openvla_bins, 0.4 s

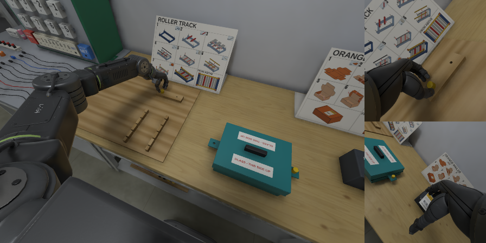R 507 177 294, 0 61 79, 14 -78 61, 81, tips 13 -10 103, 18 89 104, 3 90 105, -11 90 102, -24 88 86. L -101 -164 801, 0 61 79, -61 62 -48, 24, tips 13 -20 105, 20 -57 106, 6 -57 106, -8 -33 56, -18 -33 50. Base. Head 23 52. Camera 585, 0 -61 -79

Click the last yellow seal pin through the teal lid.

128 128 128 128 128 128 255 128 128 128 128 128 128 128 128 128 128 128 128 128 128 128 128 131 132 128 128 128 0 128 124 128 128 133 128 128 133 128 128 128 128 128 128 128 128 128 128 128 128
